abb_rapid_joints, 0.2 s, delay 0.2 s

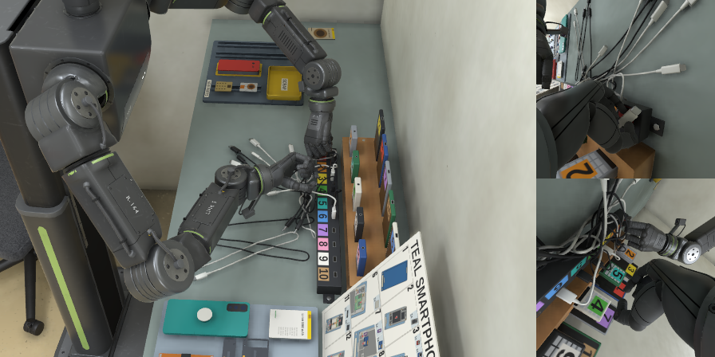R joints 36 32 -84 108 -49 -47 9, 502 3 113, 98 -12 -14, 12 99 0, 5, tips 15 27 91, 15 52 92, 5 36 62, -9 34 55, -18 33 50. L joints 66 47 -93 89 92 -50 -91, 512 182 35, 42 10 -90, 45 84 30, 8, tips 14 -25 90, 15 -54 92, 5 -37 62, -8 -34 55, -18 -33 50. Torso joints 792. Base. Camera 492 -991 1109, -7 70 -71, 99 11 0
T_ROB_R: MoveAbsJ [36.2,31.8,-84.0,108.1,-48.9,-46.8,9.4], vmax, fine, tool0;
T_ROB_R: g_MoveTo 4.9;
T_ROB_R: Set_thumb [14.6,26.7,90.5];
T_ROB_R: Set_index [15.2,52.1,91.8];
T_ROB_R: Set_middle [5.4,36.3,62.4];
T_ROB_R: Set_ring [-8.7,33.6,55.3];
T_ROB_R: Set_little [-18.2,33.0,50.5];
T_ROB_L: MoveAbsJ [65.8,46.8,-92.7,89.2,91.9,-49.9,-90.7], vmax, fine, tool0;
T_ROB_L: g_MoveTo 7.9;
T_ROB_L: Set_thumb [14.2,-24.7,90.5];
T_ROB_L: Set_index [14.6,-53.7,91.8];
T_ROB_L: Set_middle [5.3,-36.6,62.4];
T_ROB_L: Set_ring [-8.3,-33.6,55.3];
T_ROB_L: Set_little [-18.0,-32.9,49.8];
Set_torso [792.4];
Set_base [0.0,0.0,0.0];

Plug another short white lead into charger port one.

T_ROB_R: MoveAbsJ [36.3,31.7,-84.0,107.9,-48.8,-46.7,9.4], vmax, fine, tool0;
T_ROB_R: g_MoveTo 4.7;
T_ROB_R: Set_thumb [14.7,26.8,90.3];
T_ROB_R: Set_index [15.3,51.5,91.5];
T_ROB_R: Set_middle [4.6,36.4,62.0];
T_ROB_R: Set_ring [-8.8,33.7,55.3];
T_ROB_R: Set_little [-18.0,33.0,50.5];
T_ROB_L: MoveAbsJ [65.7,46.6,-92.7,88.8,91.8,-49.7,-90.8], vmax, fine, tool0;
T_ROB_L: g_MoveTo 0.7;
T_ROB_L: Set_thumb [15.2,-29.7,90.5];
T_ROB_L: Set_index [15.6,-48.7,91.8];
T_ROB_L: Set_middle [5.3,-36.6,62.5];
T_ROB_L: Set_ring [-8.3,-33.5,54.8];
T_ROB_L: Set_little [-17.4,-32.9,49.4];
Set_base [-0.1,-0.2,0.0];
